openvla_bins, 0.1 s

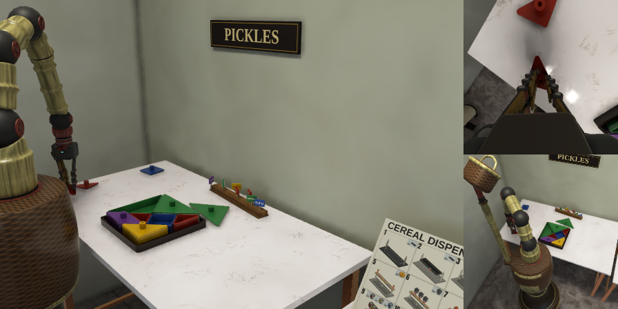R -667 124 1857, 1 95 32, 100 1 -7, 20. Base. Camera 757, -1 -95 -31

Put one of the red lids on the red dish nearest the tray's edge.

143 122 117 128 137 131 0 128 128 128
